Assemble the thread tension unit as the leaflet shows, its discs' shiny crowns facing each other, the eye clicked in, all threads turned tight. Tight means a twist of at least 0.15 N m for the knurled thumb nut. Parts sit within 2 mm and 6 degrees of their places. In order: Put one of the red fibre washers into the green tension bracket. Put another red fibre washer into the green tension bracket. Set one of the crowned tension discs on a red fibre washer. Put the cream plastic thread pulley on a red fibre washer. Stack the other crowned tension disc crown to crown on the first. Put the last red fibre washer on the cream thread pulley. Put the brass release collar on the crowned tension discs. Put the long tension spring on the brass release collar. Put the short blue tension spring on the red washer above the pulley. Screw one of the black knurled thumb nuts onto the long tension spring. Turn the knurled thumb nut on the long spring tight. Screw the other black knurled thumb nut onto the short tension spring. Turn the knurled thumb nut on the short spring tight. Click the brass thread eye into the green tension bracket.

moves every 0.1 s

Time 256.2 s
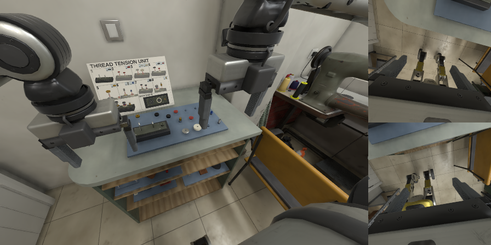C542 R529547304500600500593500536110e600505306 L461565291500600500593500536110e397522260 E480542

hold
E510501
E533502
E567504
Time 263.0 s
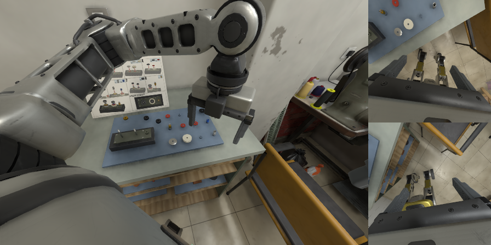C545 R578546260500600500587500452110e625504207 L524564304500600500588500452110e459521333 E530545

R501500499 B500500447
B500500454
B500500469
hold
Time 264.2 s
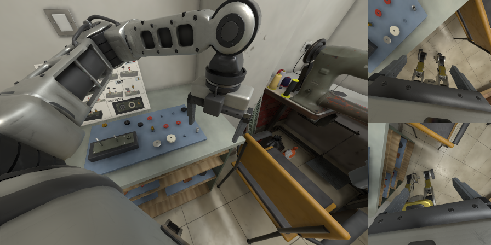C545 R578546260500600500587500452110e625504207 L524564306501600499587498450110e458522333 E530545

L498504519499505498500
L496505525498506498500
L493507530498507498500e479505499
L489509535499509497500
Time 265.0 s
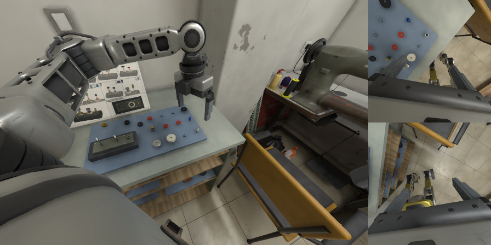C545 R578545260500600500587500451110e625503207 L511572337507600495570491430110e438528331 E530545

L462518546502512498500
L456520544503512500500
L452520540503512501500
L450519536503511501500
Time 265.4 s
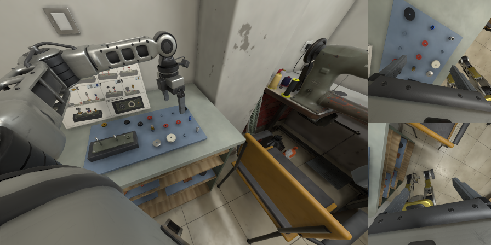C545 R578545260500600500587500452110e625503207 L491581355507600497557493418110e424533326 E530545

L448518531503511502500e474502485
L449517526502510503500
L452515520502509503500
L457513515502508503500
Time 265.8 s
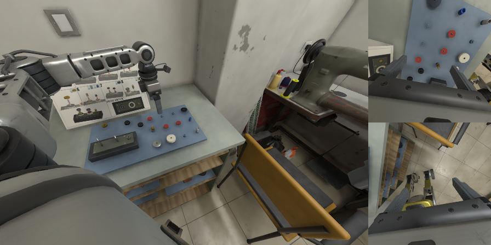C545 R578546260500600500587500452110e625504207 L469589365503600499545498411110e414535319 E530545

L464509511501507503500
L472507508501505503500
L482505505501503502500
L491502502
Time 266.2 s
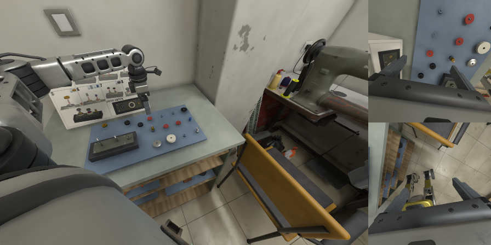C545 R578546260500600500587500452110e625504207 L459591368500600500539500408110e409535315 E530545

hold
L500500500
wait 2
L500508500500500500460
L501518499500500500460
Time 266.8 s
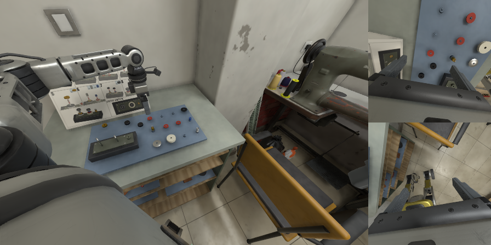C545 R578546260500600500587500452110e625504207 L459593368500600500539500408102e409536315 E530545

L501531499500500500460
L502539499500500500465
L502533499
L501521500
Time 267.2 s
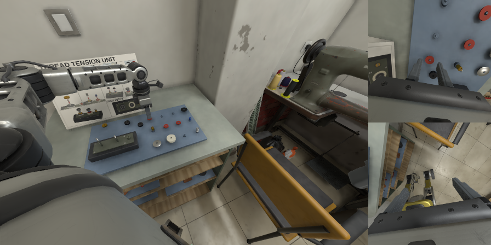C545 R578546260500600500587500452110e625504207 L459607367500600500539500408036e410539316 E530545

L500513500
L500510500
L500506500
L500503500
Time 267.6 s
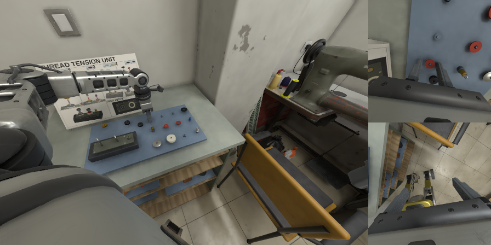C545 R578546260500600500587500452110e625504207 L459611367500600500539500408036e411540316 E530545

hold
hold
L500500500500500500475
hold
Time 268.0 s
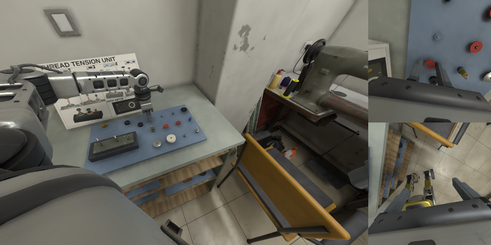C545 R578546260500600500587500452110e625504207 L459612367500600500539500408024e411540316 E530545

hold
hold
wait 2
L500493500
L500486499
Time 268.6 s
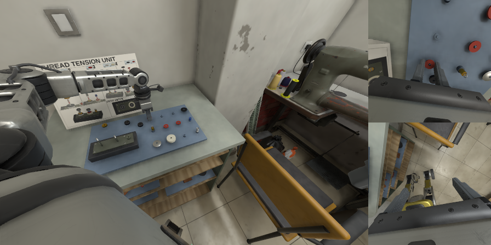C545 R578546260500600500587500452110e625504207 L459610367500600500539500408024e411540316 E530545

L497483496
L492484490
L486483481
L480483473
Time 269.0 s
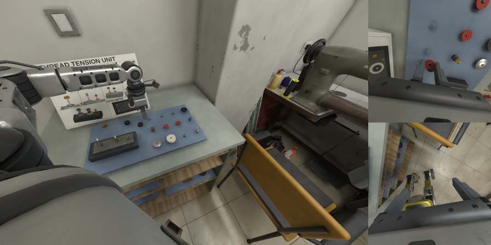C545 R578546260500600500587500452110e625504207 L455602361500600501539501408024e406537312 E530545

L475484468
L472484465
L472484463
L473485463e477491461
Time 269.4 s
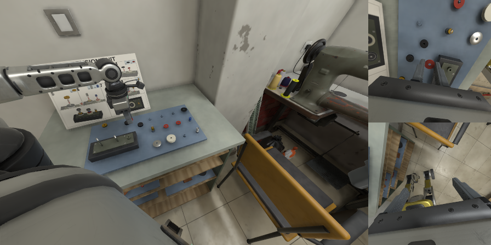C545 R578546260500600500587500452110e625504207 L443595346500600501539501408024e394532297 E530545

L472486464e479494458
L472487464e482495455
L472489464
L473491464499500500500
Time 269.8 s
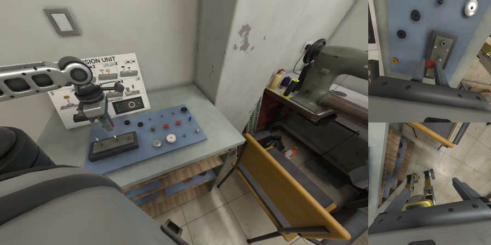C545 R578546260500600500587500452110e625504207 L431590330500600501539501408024e387529277 E530545

L477493469
L481495475
L487499483e498499475
L492503490e499501485
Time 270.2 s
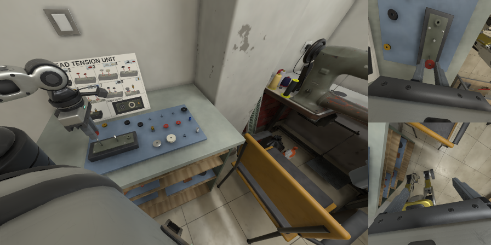C545 R578546260500600500587500452110e625504207 L424588320500600500539500408024e385527261 E530545

L496503496e500502495
Le500501499
hold
hold
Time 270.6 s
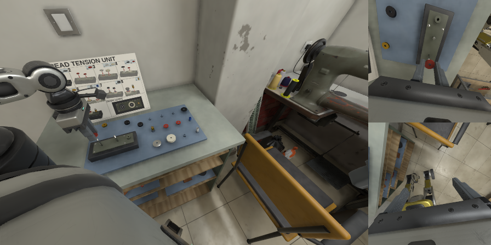C545 R578546260500600500587500451110e625504207 L424589319500600500539500408024e385527259 E530545

hold
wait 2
L500502501
L499504501
L499506501
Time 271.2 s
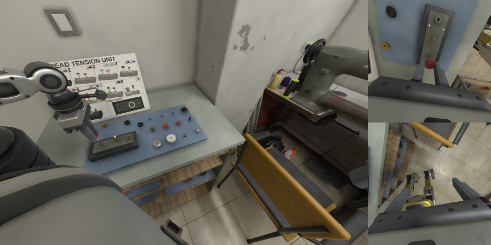C545 R578546260500600500587500452110e625504207 L424590320500600500539500408024e385527260 E530545

L499508501
L499509501
L500510500
L500515500
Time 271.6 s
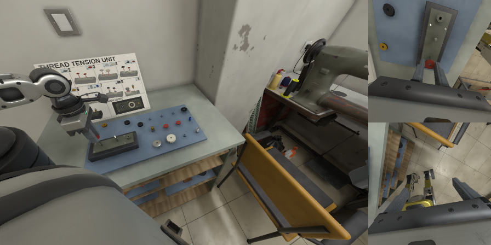C545 R578546260500600500587500452110e625504207 L423593320500600500539500408024e385527260 E530545

L500521500
L500523500
L500521500
L500513500
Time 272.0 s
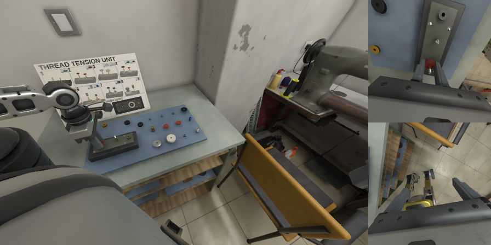C545 R578546260500600500587500452110e625504207 L423603320500600500539500408024e385527263 E530545

L500505500500500500510
L500501500500500500509
hold
hold
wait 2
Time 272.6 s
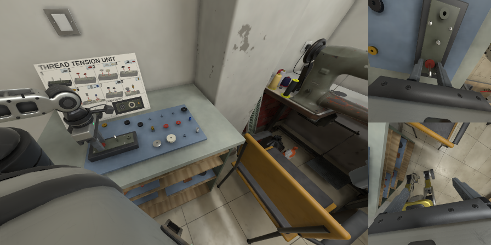C545 R578546260500600500587500452110e625504207 L423604320500600500539500408033e385527264 E530545

L500487500e499502494
L500475500e499502491
L500468500e499501490
L501468500500500500503e500501494
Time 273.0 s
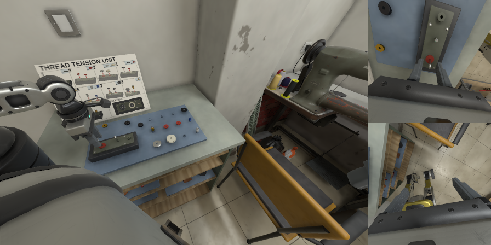C545 R578547260500600500587500451110e625504207 L423595320500600500539500408033e385528261 E530545

L506475503
L512484507
L523492513
L533498519
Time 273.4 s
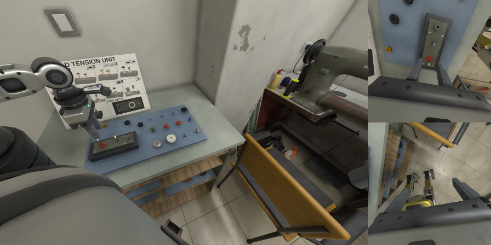C545 R578546260500600500587500452110e625504207 L431587324500600500539500408036e385528271 E530545

L541503523
L545506525
L546510525
L546512525
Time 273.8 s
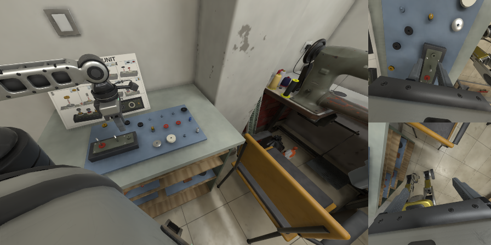C545 R578546260500600500587500452110e625504207 L447590334500600500539500408036e391531290 E530545

L545514525
L545515525
L546516525
L545517525e537510538
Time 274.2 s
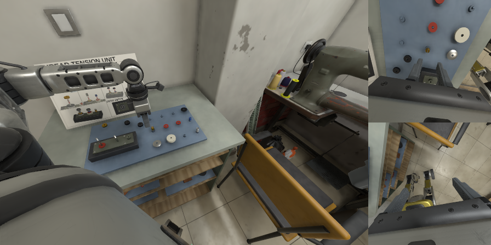C545 R578546260500600500587500452110e625504207 L467596345500600500539500408036e404536310 E530545

L539518522
L531517517
L521517511
L513516507
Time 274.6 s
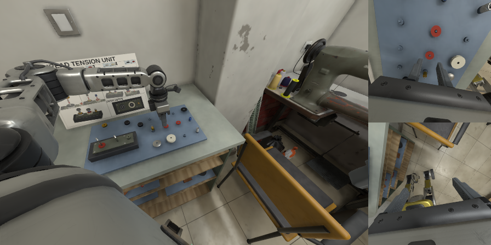C545 R578546260500600500587500452110e625504207 L481604353500600500539500408036e417540321 E530545

L506510503
L501503501
hold
hold
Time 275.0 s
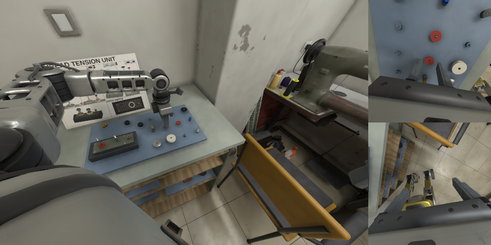C545 R578546260500600500587500452110e625504207 L482606354500600500539500408036e419541322 E530545

L500500500
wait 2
L500504500
L500509501
L499510501
